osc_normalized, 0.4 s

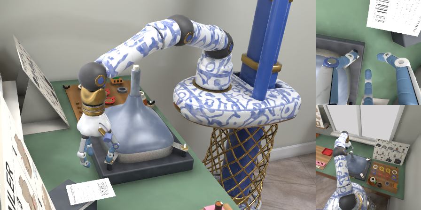R 615 303 85, -1 2 -100, 94 -35 -2, 52, tips 0 -38 148, 28 16 147, -27 15 146. Base. Camera 820 1151 711, -37 -81 -46, -92 38 8

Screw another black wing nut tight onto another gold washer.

[0.009, -0.030, 0.001, 0.000, 0.000, 0.000, 0.48, 0.000, 0.027, -0.018, 0.000, 0.000, 0.000, 0.000, 0.000, 0.000, 0.000, 0.000, 0.000]
